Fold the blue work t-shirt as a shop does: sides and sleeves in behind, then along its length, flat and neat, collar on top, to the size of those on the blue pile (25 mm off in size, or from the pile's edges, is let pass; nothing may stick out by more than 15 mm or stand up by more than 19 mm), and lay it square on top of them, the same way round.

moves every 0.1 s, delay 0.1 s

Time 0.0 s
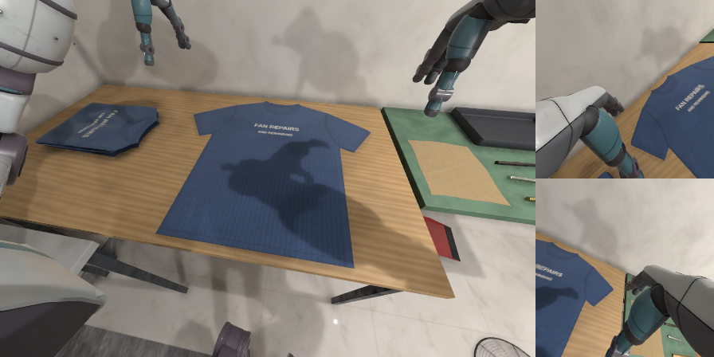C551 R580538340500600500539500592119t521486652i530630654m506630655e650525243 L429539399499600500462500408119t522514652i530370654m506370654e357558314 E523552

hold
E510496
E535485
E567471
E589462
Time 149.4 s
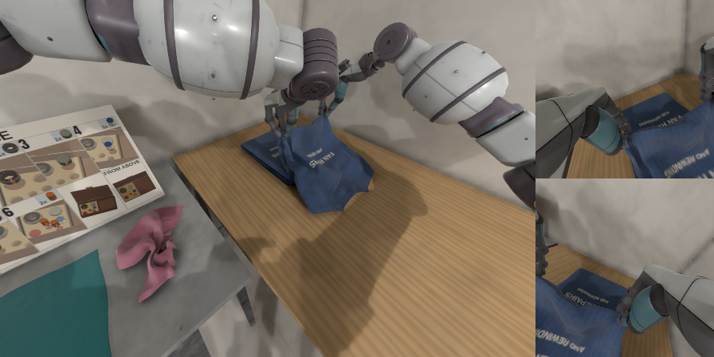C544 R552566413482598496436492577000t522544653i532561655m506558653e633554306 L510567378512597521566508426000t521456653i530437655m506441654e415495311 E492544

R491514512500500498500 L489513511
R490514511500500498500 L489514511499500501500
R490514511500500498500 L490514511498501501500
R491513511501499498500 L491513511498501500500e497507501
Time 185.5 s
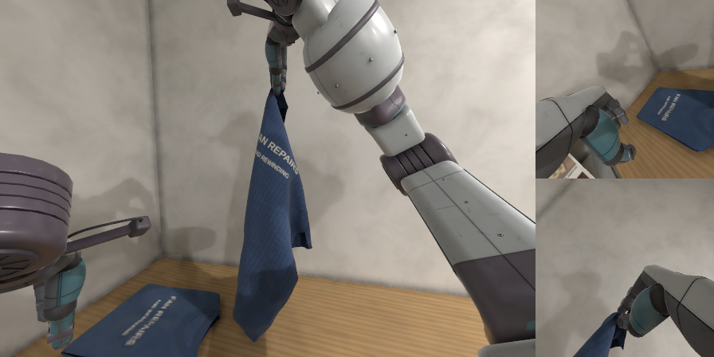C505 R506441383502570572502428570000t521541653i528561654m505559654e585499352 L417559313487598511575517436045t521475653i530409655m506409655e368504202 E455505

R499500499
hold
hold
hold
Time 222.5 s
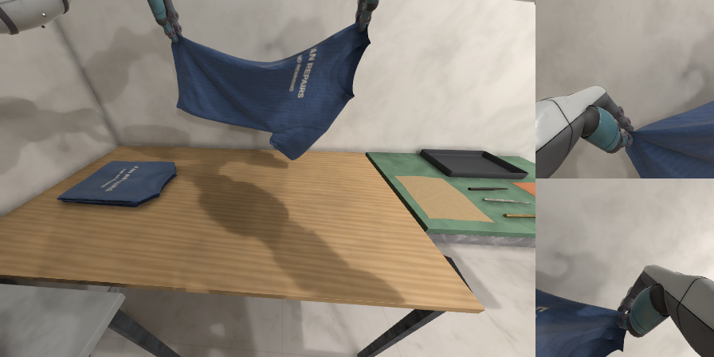C536 R570478427510583556503444583000t521541653i528561654m505559654e625491287 L421486439504585553492553416000t523453654i534436655m506439653e367500295 E504536

R500490502 L499477501503499500500e505489499
R500492502501500500500 L500483500502499500500e505491501
R500494501 L500485500502499500500e504494501
Re499502502 L500493501
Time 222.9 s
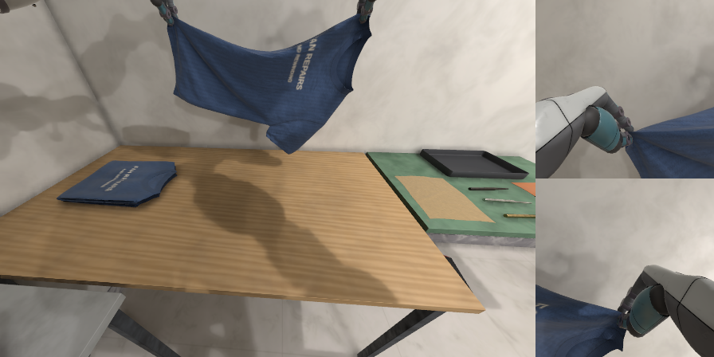C536 R570473428510582556502443582000t521541653i528561654m505559654e623489288 L421475439504582557494557418000t523453654i534436655m506439653e369496295 E504536

hold
hold
R500499500
hold
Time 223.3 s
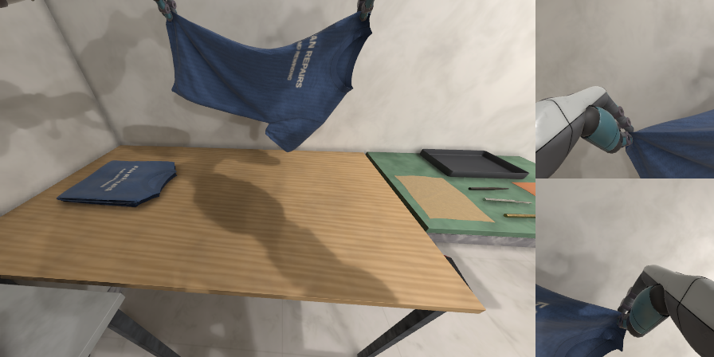C536 R570472428510582557502443582000t521541653i528561654m505559654e623490288 L421473439504582557494557418000t523453654i534436655m506439653e370495295 E504536

hold
hold
hold
hold
E500497
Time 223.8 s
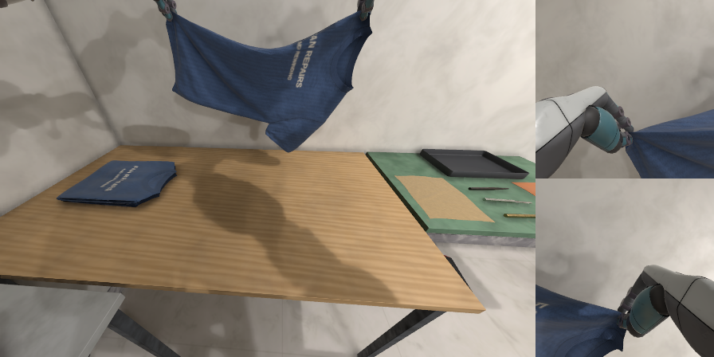C536 R570472428510582557502443582000t521541653i528561654m505559654e623490288 L421473439504582557494558418000t523453654i534436655m506439653e370495295 E504536

E498479
E495452
E493429
E493426
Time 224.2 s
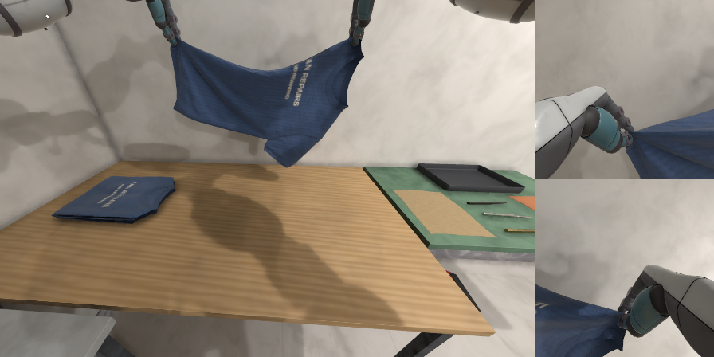C529 R568475428509582557501443582000t521541653i528561654m505559654e622492288 L418476437503582557495558418000t523453654i534436655m506439653e369498293 E503529

E494445
hold
hold
hold
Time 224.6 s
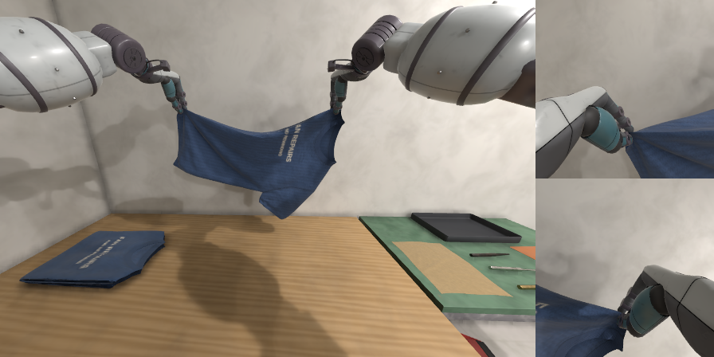C516 R563480429508582557499443582000t521541653i528561654m505559654e621498290 L413481434502582558497558418000t523453654i534436655m506439653e367503288 E502516

hold
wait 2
R500500494 L501500494
R500500488 L501500488
R501499481 L500499481e488508492
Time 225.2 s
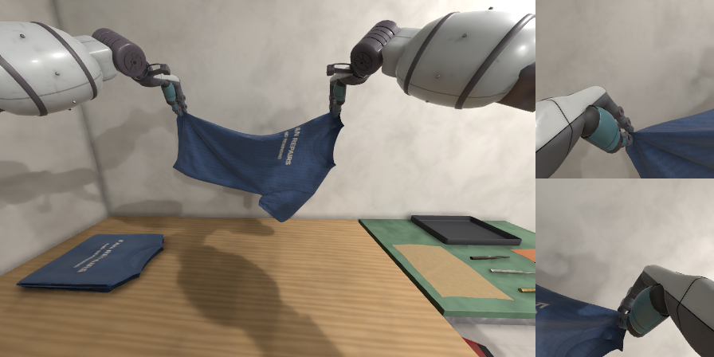C516 R562481428508582557499443582000t521541653i528561654m505559654e621498290 L413482433502582557498558418000t523453654i534436655m506439653e367504287 E502516

R501499476e514507492 L500499476e486511491
R500500471499500500500e515512493 L500501471499500500500e484509487
R501502468 L500502467e482506483
R501501462 L501502462498501500500e480511481
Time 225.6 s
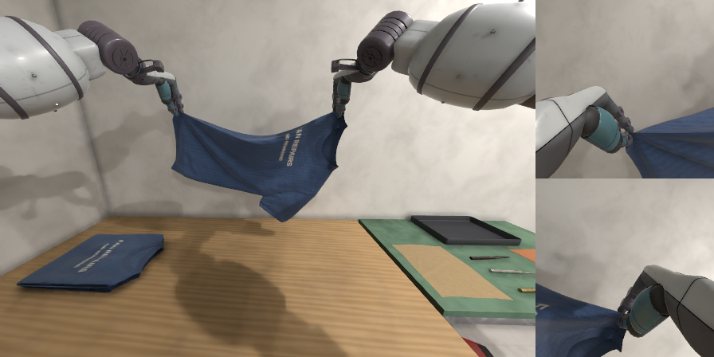C516 R563481418508582557499443582000t521541653i528561654m505559654e627501286 L413482423502582558498558418000t523453654i534436655m506439653e361507283 E502516

R501501456498500500500e520509484 L501503456e480515483
R501502452e520515487 L501504452e479514478
R501503451497500500500e520510483 L501506451498500500500e478510473
R501504450e519505480 L501508450497500500500
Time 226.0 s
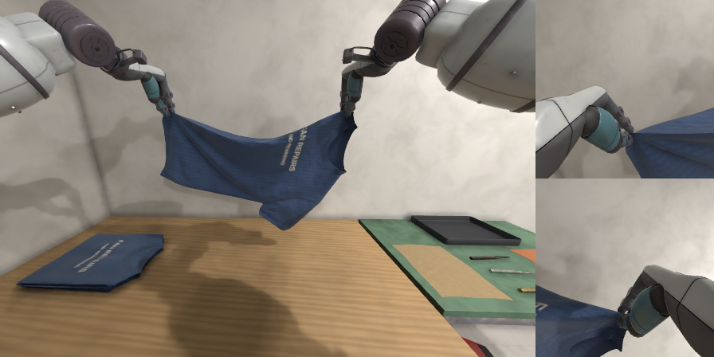C516 R563482400508582557499443582000t521541653i528561654m505559654e636505280 L414484405502582557497557418000t523453654i534436655m506439653e351513274 E502516

R500504449497500500500e517508482 L501508449e481515478
R501504449497500500500e515511486 L501509449497500500500
R501505451497500500500e514509485 L501510451
R501505452497500500500e514503481 L501510452497500500500
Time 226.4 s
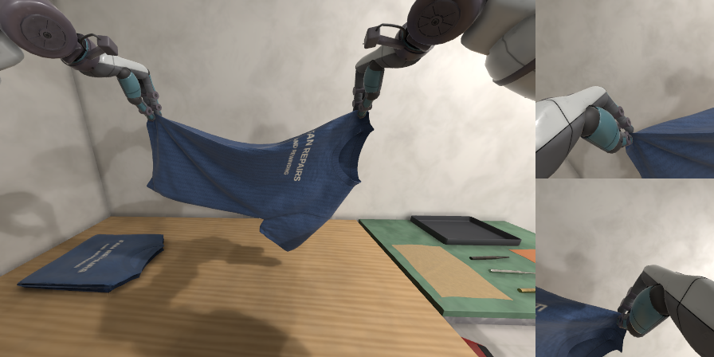C516 R563484378508583555499445584000t521541653i528561654m505559654e645510272 L414488383502583555497555417000t523453654i534436655m506439653e343519263 E502516

R501504451497500500500 L501511451496501500500
R500505450496500500500e510506487 L500512450496501500500
R500507451496501500500e509508489 L500515451496500500500e488515478
R500508453496501500500 L501517453496500500500
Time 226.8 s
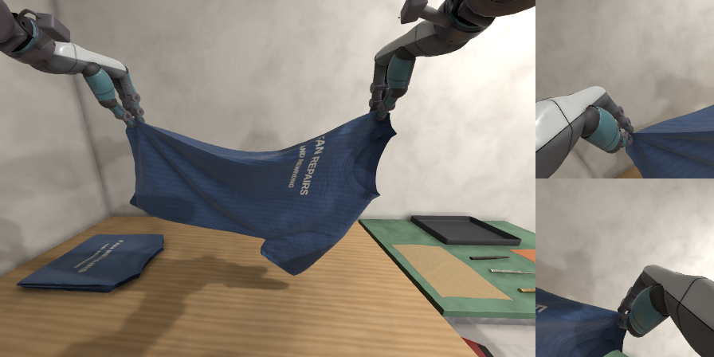C516 R564486356508585553499447585000t521541653i528561654m505559654e651512264 L415492362502585553497553415000t523453654i534436655m506439653e336523251 E502516

R501508454496500500500 L501519454496500500500
R500508456495500500500 L501518455496500500500
R500508458e509499483 L500519458496500500500
R500507464496500500500e507497484 L500518464496501500500
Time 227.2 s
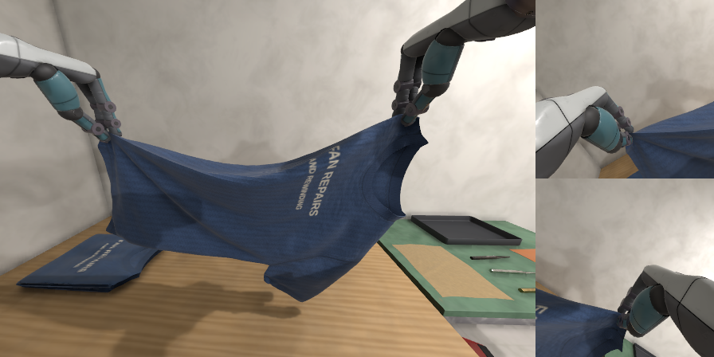C516 R564490336508587549500451587000t521541653i528561654m505559654e655514257 L415500341501587549497549413000t523453654i534436655m506439653e332529240 E502516

R501506469496500500500 L500517469496501500500
R500506474496500500500 L500514474
R500506479 L501512479497500500500
R500503483498500501500 L501509484
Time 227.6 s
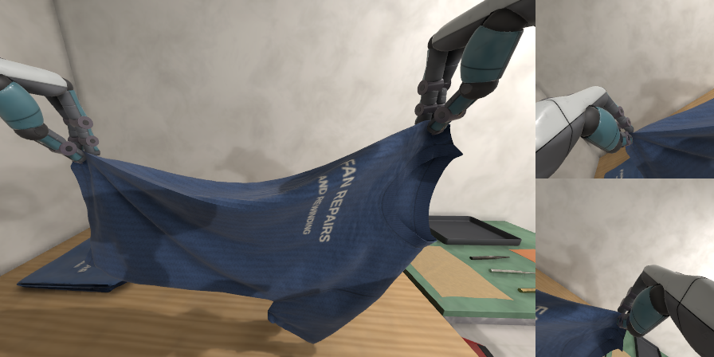C516 R564493322508589545500454589000t521541653i528561654m505559654e658514251 L415507327501589546497546411000t523453654i534436655m506439653e329533230 E502516

R500503488 L500507489498500500500
R501504497 L500507496
R500507504 L500509504
R500510510498500500500 L500513511499500499500
